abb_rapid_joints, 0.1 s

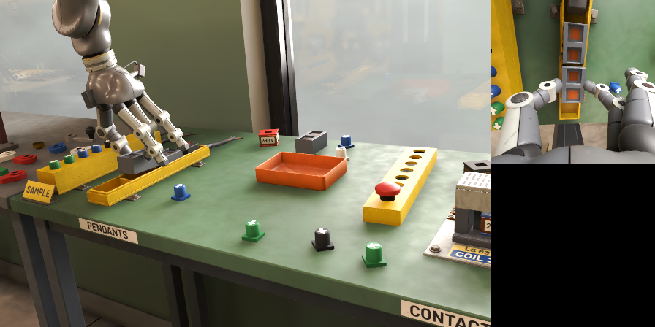R joints -11 48 29 121 108 -33 3, 466 258 76, 20 -3 -98, 37 -92 10, 38, tips 0 -31 175, 30 100 175, 0 30 177, -30 95 176. Torso joints 924. Base. Camera 97 -714 371, 51 79 -32, 82 -57 -10
MoveAbsJ [-11.4,48.1,28.6,120.7,107.5,-32.8,2.8], vmax, fine, tool0;
g_MoveTo 37.5;
Set_thumb [0.0,-31.2,175.3];
Set_index [30.3,99.9,174.5];
Set_middle [0.0,29.6,177.1];
Set_ring [-30.3,95.1,175.9];
Set_torso [924.2];
Set_base [0.0,0.0,0.0];

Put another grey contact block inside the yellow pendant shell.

MoveAbsJ [-11.8,49.1,28.1,120.1,106.7,-32.5,3.3], vmax, fine, tool0;
g_MoveTo 23.1;
Set_thumb [0.0,-11.3,168.3];
Set_index [30.3,99.6,174.7];
Set_middle [0.0,-1.2,166.0];
Set_ring [-30.3,94.8,176.1];
Set_base [-0.2,0.0,0.0];
